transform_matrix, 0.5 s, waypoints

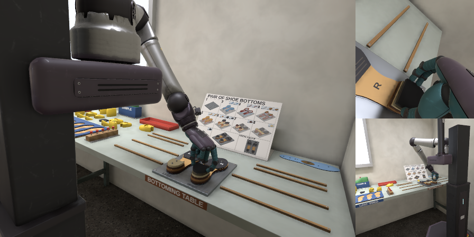R 373 -92 67, -1 0 -100, 5 -100 0, 48, tips 15 11 125, 24 75 126, 6 74 125, -10 41 61, -21 40 55. Base. Camera -202 -401 378, 78 59 -23, 61 -79 7
matrix: 0.999 0.048 -0.007 0.373 0.048 -0.999 0.001 -0.092 -0.007 -0.001 -1.000 0.067; gripper: 0.048; thumb: 0.015 0.011 0.125; index: 0.024 0.075 0.126; middle: 0.006 0.074 0.125; ring: -0.010 0.041 0.061; little: -0.021 0.040 0.055
base: 0.000 0.000 0.000

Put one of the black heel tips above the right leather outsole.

matrix: 0.999 0.040 -0.008 0.372 0.040 -0.999 0.011 -0.092 -0.008 -0.011 -1.000 0.058; gripper: 0.047; ring: -0.010 0.041 0.060; little: -0.021 0.040 0.056
